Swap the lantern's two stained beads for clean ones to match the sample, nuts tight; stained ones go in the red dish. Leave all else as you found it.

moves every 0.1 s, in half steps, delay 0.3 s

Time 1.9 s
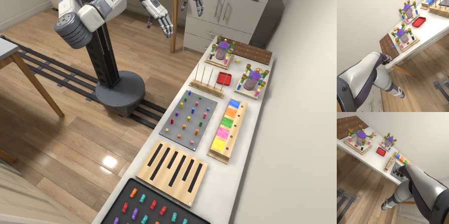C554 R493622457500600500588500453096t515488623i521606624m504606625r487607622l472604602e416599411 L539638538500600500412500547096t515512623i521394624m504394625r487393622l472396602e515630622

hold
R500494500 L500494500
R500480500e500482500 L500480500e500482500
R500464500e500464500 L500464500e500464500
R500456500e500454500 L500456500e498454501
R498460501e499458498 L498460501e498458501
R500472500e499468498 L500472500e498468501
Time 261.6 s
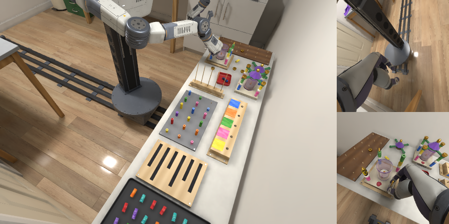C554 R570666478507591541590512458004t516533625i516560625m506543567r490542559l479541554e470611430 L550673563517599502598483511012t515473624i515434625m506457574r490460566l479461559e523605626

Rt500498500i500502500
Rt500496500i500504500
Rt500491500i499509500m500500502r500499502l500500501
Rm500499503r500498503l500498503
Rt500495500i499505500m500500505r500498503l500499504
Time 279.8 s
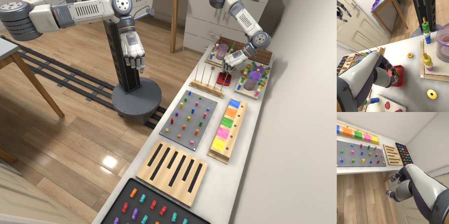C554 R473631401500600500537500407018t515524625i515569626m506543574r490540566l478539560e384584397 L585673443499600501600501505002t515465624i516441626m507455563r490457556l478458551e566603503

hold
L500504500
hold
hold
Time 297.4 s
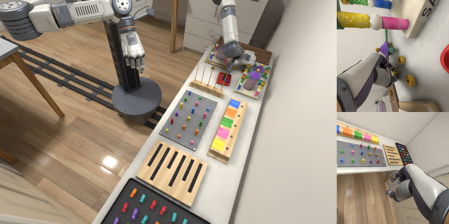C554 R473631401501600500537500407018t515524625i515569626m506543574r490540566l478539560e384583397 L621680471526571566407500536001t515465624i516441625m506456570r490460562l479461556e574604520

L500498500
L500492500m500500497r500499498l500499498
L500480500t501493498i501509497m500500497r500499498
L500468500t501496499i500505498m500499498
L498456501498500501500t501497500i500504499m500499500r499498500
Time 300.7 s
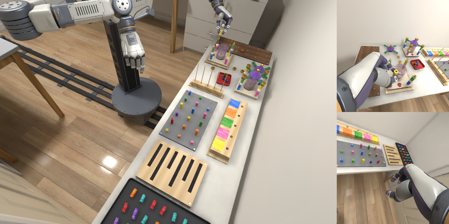C554 R473631401500600500537500407018t515524625i515569626m506543574r490540566l478539560e384583397 L581647500475571434406500535002t515466624i516441626m507456566r490458560l479459554e544592616

L498506501
L498512501499500498500
L498516501
L500518500
L500516500500498500500
L501514502
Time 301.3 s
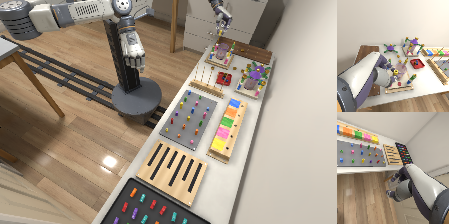C554 R473631401500600500537500407018t515524625i515569626m506543574r490540566l478539560e384583397 L581649501476570433406501535002t515466624i516441626m507456566r490458560l479459554e544593617

hold
L500504500
hold
hold
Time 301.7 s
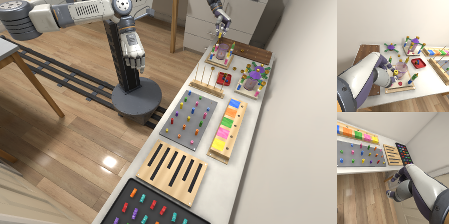C554 R473631401500600500537500407018t515524625i515569626m506543574r490540566l478539560e384583397 L581652501476570433406501534002t515466624i516441626m507456566r490458560l479459554e544595616

hold
L500512500
L498524501
L500534500
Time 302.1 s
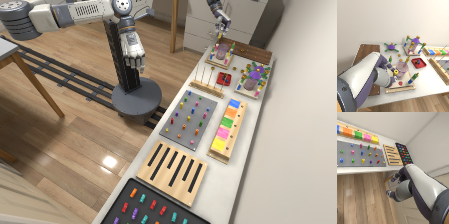C554 R473631401500600500537500407018t515524625i515569626m506543574r490540566l478539560e384583397 L581652501476570433406501534002t515466624i516441626m507456566r490458560l479459554e544595616

L500538500
L500534500
L500524500
L500512500
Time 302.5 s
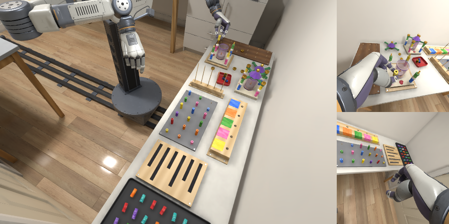C554 R473631401500600500537500407018t515524625i515569626m506543574r490540566l478539560e384583397 L581658501476570433406501534002t515466624i516441626m507456566r490458560l479459554e545598615

L500504500
L500502500
hold
hold
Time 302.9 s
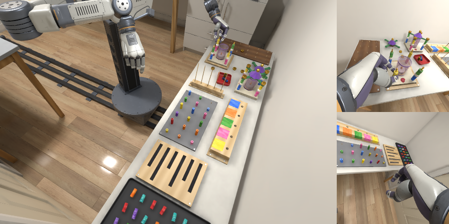C554 R473631401500600500537500407018t515524625i515569626m506543574r490540566l478539560e384583397 L581662501476570433406501534002t515466624i516441626m507456566r490458560l479459554e545600615

hold
Lt500498500i500502499m500500501
Lt501500500i500501500m500501500
Lt500502500i500498500m500500499
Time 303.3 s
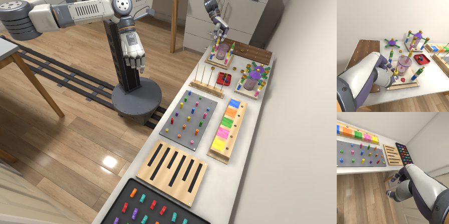C554 R473631401500600500537500407018t515524625i515569626m506543574r490540566l478539560e384583397 L581662501476570433406501534002t515466624i516441626m507456566r490458560l479459554e545600615

Lt500504500i500496500m500500499
Lt500506500i500493500m500500502r500501502l500501501
Lt500504500i499494500m500499504r500502503l500502503
Lr500501505l500501504
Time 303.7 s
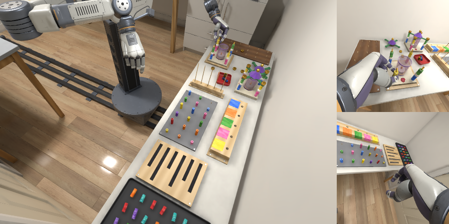C554 R473631401500600500537500407018t515524625i515569626m506543574r490540566l478539560e384583397 L581662501476570433406501534004t515468624i516440626m507457566r490458560l479459554e545600615

Lm499499504l500500504
L500496500m499500502r500500502l500500502
L500494500m499500502r500500502l500500501
L500486500m500500502
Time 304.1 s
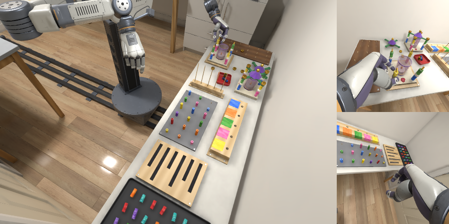C554 R473631401500600500537500407018t515524625i515569626m506543574r490540566l478539560e384583397 L581662501476570433406501534012t515472624i515433626m507456570r490460564l479461557e545600615

L500476500
L505462496502500499500m500500502l501500501
L511450491504500499500
L524440479509500498500
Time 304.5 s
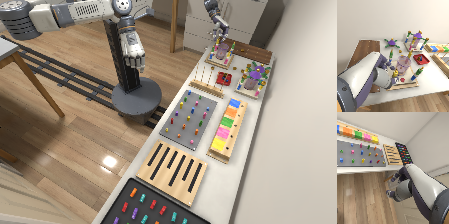C554 R473631401500600500537500407018t515524625i515569626m506543574r490540566l478539560e384583397 L581660501476570433406501534013t515472624i515433626m506456572r490460566l478461559e545598615

L540436466515500493500
L557442453521500491500
L570454440527500489500
L578464431530500489500
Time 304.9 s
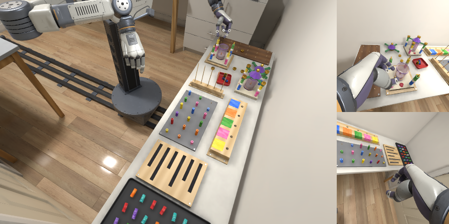C554 R473631401501600500537500407018t515524625i515569626m506543574r490540566l478539560e384583397 L585649498477574436406501534013t515472624i515433626m506456574r490460566l479461560e550592612

L583476428531500488500
L586488425533500487500
Re501500502 L586500428533500487500e563484382
L586510428533500487500
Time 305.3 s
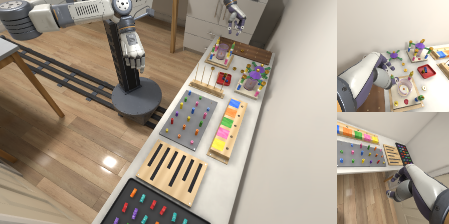C554 R473631401500600500537500407018t515524625i515569626m506543574r490540566l478539560e384583397 L600641486483586452406500535013t515472624i515433626m506456574r490460566l479461560e565590595

L587520429533498487500
L581536432530498487500
L576546435529500488500
L567560445526500487500
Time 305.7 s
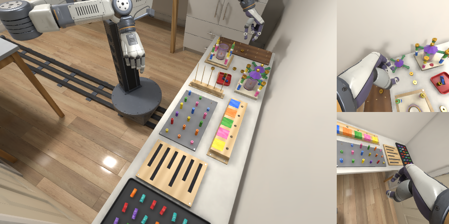C554 R473631401500600500537500407018t515524625i515569626m506543574r490540566l478539560e384583397 L618641472490596474406500535013t515472624i515433626m506456574r490460566l479461560e577587569

L554570455520498490500
L541572471514498492500e500520419
L528564483511500494500
L515546493
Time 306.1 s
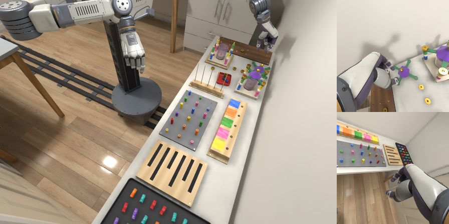C554 R473631401500600500537500407018t515524625i515569626m506543574r490540566l478539560e384583397 L633652460497600494406499535013t515472624i515433626m506456574r490460566l479461560e580590545

L506526498
L503510500
hold
hold
